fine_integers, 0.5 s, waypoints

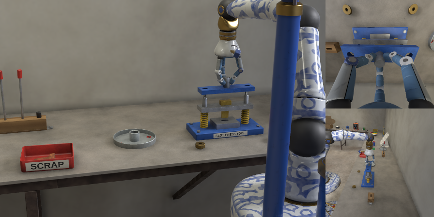R 537 42 197, 0 -1 -100, 51 86 -1, 18, tips 0 -17 146, 14 9 146, -14 9 146. Base. Camera -1044 708 657, 92 -25 -32, -26 -97 0
53659,4194,19731,-8383,-30272,191,1760,0,-1698,14598,1436,871,14593,-1427,853,14644,0,0,0

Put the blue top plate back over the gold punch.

53545,4278,17124,-8391,-30276,180,3105,0,1578,12412,-2326,-1258,11096,2467,-1523,10955,-16,4,0
